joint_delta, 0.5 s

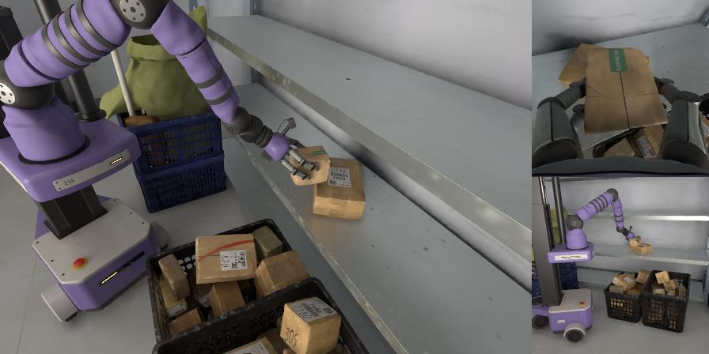R joints -30 56 18 102 -163 35 -121, 578 462 593, 65 51 -56, 66 -75 8, 75, tips 18 -47 147, 18 44 147, -18 43 147, -18 -48 147. Torso joints 287. Camera 894 -165 1072, -48 63 -61, 79 61 2

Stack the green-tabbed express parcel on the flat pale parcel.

R421596442243595360423485t500507500i500488500m500488499r500513500 T501
